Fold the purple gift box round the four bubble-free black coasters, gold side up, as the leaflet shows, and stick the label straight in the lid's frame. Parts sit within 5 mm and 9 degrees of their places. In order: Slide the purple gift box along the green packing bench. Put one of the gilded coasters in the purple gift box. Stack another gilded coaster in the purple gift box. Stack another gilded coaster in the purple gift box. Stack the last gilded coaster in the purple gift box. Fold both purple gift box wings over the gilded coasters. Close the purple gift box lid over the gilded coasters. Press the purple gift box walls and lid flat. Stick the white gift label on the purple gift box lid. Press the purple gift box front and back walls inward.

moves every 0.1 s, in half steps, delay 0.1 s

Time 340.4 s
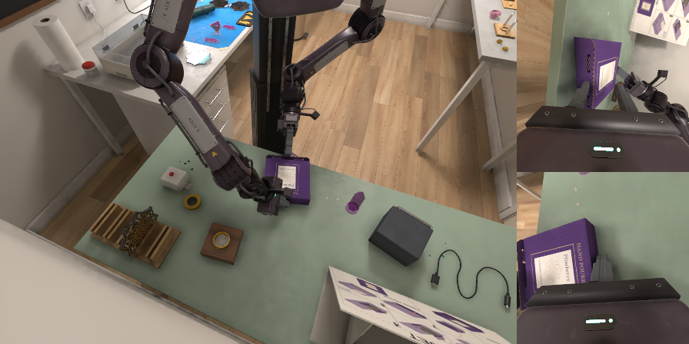C555 R528686345554583513482526405000e448584380 L530673385490548413494412453051e596604472

hold
L502496487
hold
hold
R506498510 L503494499
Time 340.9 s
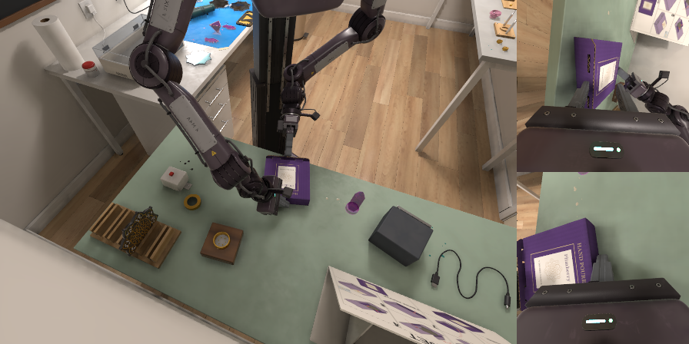C555 R527686345554583512482526405000e448583380 L530673385490548413494413452051e597604472

R504498502 L504494511
R502496492 L506496520
R501494485500500500540 L505496527
R500482487500500500540 L504492524
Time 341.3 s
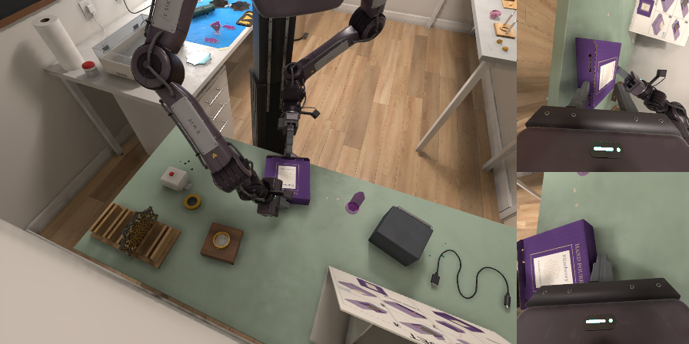C555 R528686344554583514483527405000e449583379 L531672387490547412495412453050e597604474

R499466493498500499540 L502488519
R497440496496502500540 L501480516
R491424509494504499540 L501474512
R476430540487506498538 L502474510
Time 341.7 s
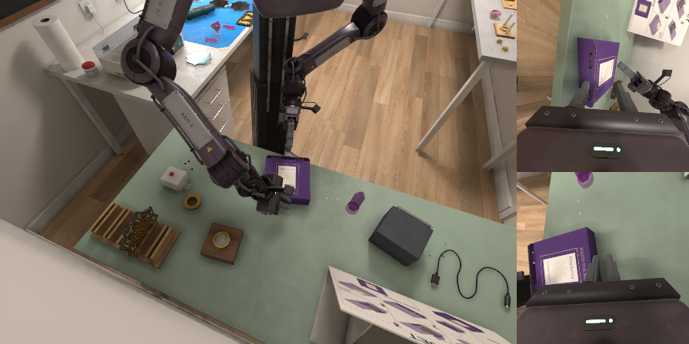C555 R527676342555583511482525405019e445580379 L531669391490547412495412453050e599603476

R462448570483508498500 L501480507
R455456585481508498500 L499484506
R454458587481508498500 L499486506
R456462581483508498500 L502488505
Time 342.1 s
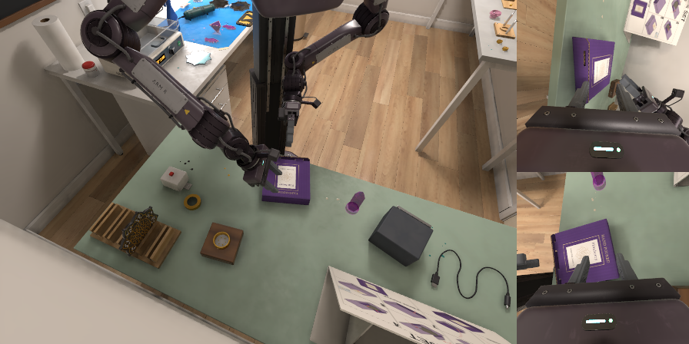C555 R518665357556583498476513404050e425572390 L531665392490547412495412454050e600602478

R462464575483508498500 L503490504
R470470563486508498500 L501490503
R475476552490506497500 L501490503
R482484538494502499500
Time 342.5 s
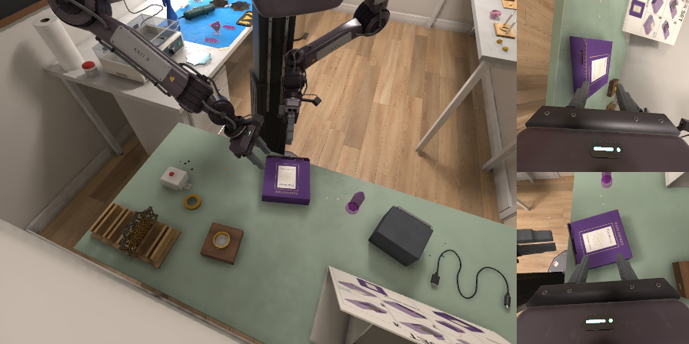C555 R510657371556581485471502404050e412558400 L531663393490547412495412454050e601602478

R489490523496502500500 L501496503
R495494511
hold
hold
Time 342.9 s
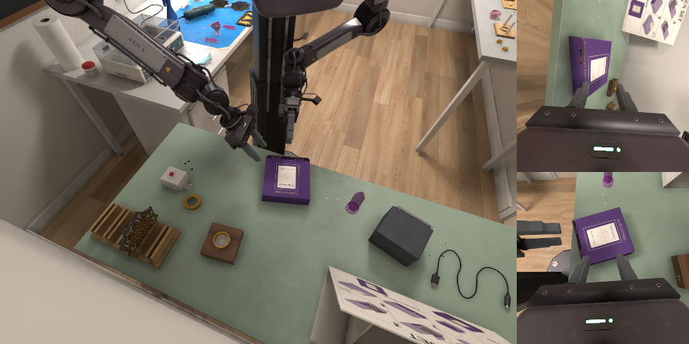C555 R507655375556581482469500405050e410553402 L531662393490547412495412454050e602602478

hold
hold
hold
hold
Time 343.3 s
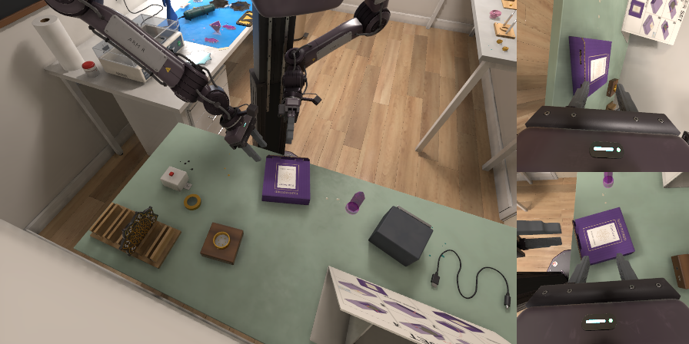C555 R507655375556581482470500405050e409553402 L531662393490547412495412454050e602602478

hold
hold
hold
hold
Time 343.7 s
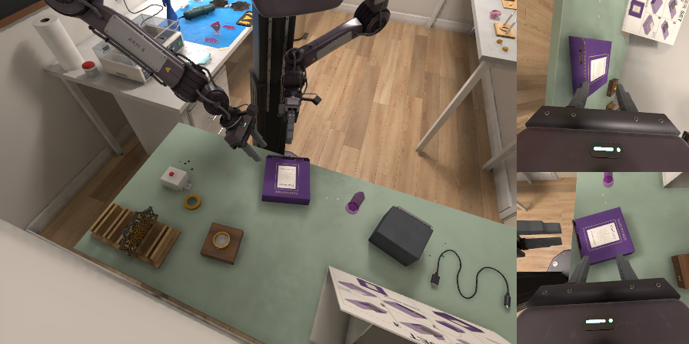C555 R507655375556581482470500405050e409553402 L531662393490547412495412454050e602602478

done
